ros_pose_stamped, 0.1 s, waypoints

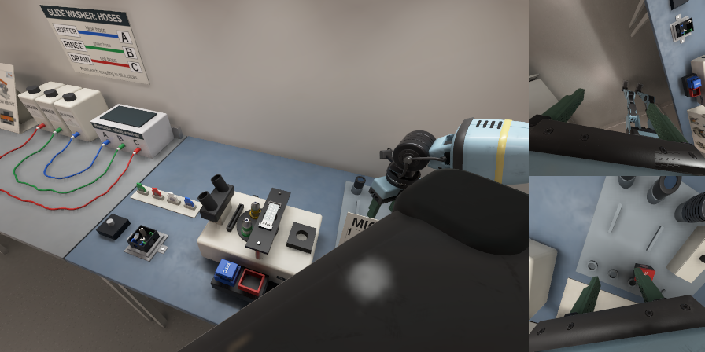R 278 -537 121, -1 0 -100, -24 -97 0, 60. L 348 326 406, 0 -1 -100, 0 -100 1, 110. Base. Head -32 44. Camera 101 -44 653, 61 -38 -69, -53 -85 0
right_pose: {position: {x: 0.2783, y: -0.5374, z: 0.1206}, orientation: {x: -0.993, y: 0.122, z: 0.005, w: 0.001}}
right_gripper: {position: 0.0604}
left_pose: {position: {x: 0.3482, y: 0.3263, z: 0.4056}, orientation: {x: 1.000, y: -0.002, z: 0.001, w: 0.003}}
left_gripper: {position: 0.1100}
base: {forward: 0.0000, left: 0.0000, turn_left: 0.000}
head: {pan: -0.559, tilt: 0.768}

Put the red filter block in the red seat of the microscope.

right_pose: {position: {x: 0.2303, y: -0.5785, z: 0.0925}, orientation: {x: -0.955, y: 0.298, z: 0.002, w: 0.000}}
left_pose: {position: {x: 0.3478, y: 0.3265, z: 0.4058}, orientation: {x: 1.000, y: -0.002, z: 0.001, w: 0.003}}
base: {forward: -0.0002, left: 0.0001, turn_left: 0.000}
head: {pan: -0.561, tilt: 0.770}
